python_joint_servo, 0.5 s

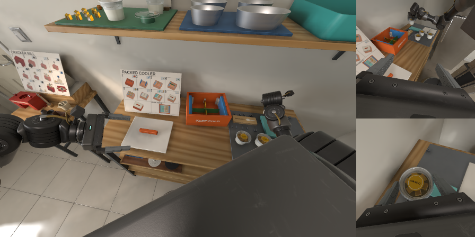R joints -10 40 30 99 12 -87 -129, 339 -781 146, 6 -72 -69, -100 -9 1, 86. L joints 51 37 -38 126 -67 13 -117, 400 49 325, -14 -89 -43, -97 21 -13, 110. Torso joints 851. Base. Camera 118 -31 699, 56 -25 -79, -41 -91 0
right.servo_j([-0.171, 0.698, 0.518, 1.728, 0.214, -1.511, -2.259])
right.gripper.move(0.086)
left.servo_j([0.895, 0.644, -0.671, 2.194, -1.169, 0.234, -2.044])
left.gripper.move(0.110)
torso.move(0.851)
base.move(0.000, 0.000, 0.000)

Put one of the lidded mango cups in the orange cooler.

right.servo_j([0.012, 0.726, 0.271, 1.833, 0.134, -1.619, -2.204])
right.gripper.move(0.077)
